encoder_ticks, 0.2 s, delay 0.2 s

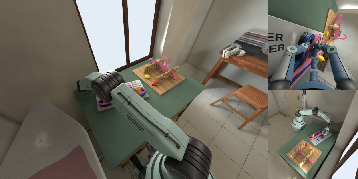R joints -15 55 64 121 -82 -24, 590 -48 69, 0 -85 -52, -43 -47 77, 9, tips 0 -17 148, 10 5 147, -6 7 145. Torso joints 182. Base. Camera 40 163 668, 52 -40 -75, -61 -80 0
1880,2674,2771,3422,1116,1780,9,0,-17,148,10,5,147,-6,7,145,182,0,0,2048

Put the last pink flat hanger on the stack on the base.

1878,2677,2763,3424,1113,1777,21,0,-19,146,16,9,146,-15,9,146,182,0,0,2048
